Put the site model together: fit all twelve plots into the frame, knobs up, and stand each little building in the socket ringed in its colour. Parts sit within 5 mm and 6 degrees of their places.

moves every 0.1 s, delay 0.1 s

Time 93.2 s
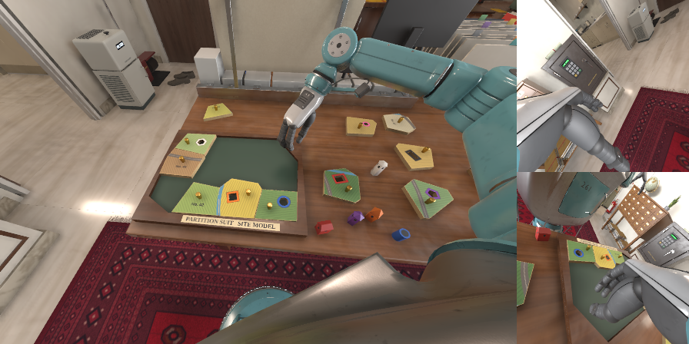C554 R526587340501600499417501444022t515528624i524565626m507566625e599542314 L379532170500600500588500452096t515512623i521394624m504394625e426544132 E478554

R545500525501527500500
R545500525501526500500
R546500526501526500500
R546501526501526500500
R547500526501525500500
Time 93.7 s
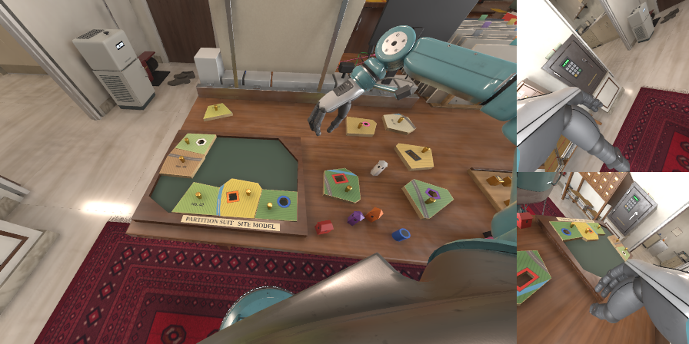C554 R550587354500600499400500490022t515528624i524565626m507566625e613540301 L379532170500600500588500452096t515512623i521394624m504394625e426544132 E478554

R548500527500524500500
R549500528500523500500
R549501528501522499500
R548505527501520499500
R546512525501518499500
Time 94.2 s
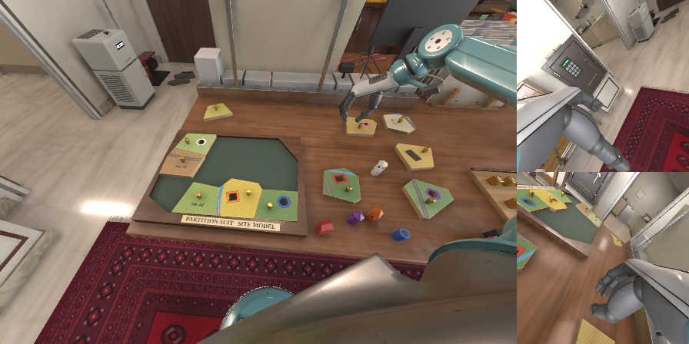C554 R575587369500600499406500534022t515528624i524565626m507566625e618539295 L379532170500600500588500452096t515512623i521394624m504394625e426544132 E478554

R533517518501513499500
R517519509500508500500
R505514503500504500500
hold
hold
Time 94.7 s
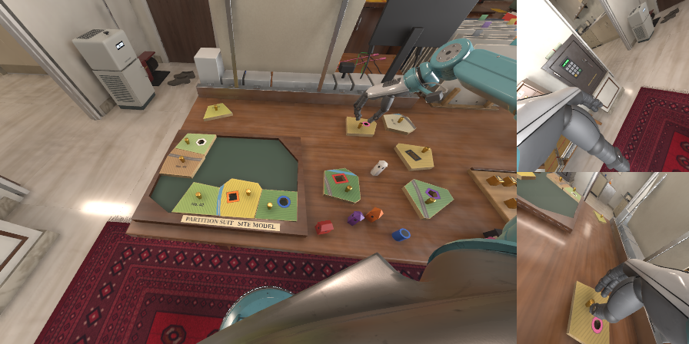C554 R590595377499600499416500554022t515528624i524565626m507566625e617541296 L379532170500600500588500452096t515512623i521394624m504394625e426544132 E478554

hold
R500507500
R500514500e499499502
R500518500500500499500
R500516501
